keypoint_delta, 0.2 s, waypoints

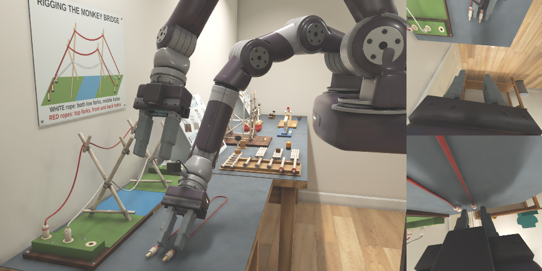R -67 363 705, -30 64 -71, 92 0 -39, 30. L -92 149 635, -17 89 -42, 92 0 -39, 42. Base. Camera 395, 0 19 98, 100 0 0

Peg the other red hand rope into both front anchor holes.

R501510500499500499499500499 L500500500 B500500500
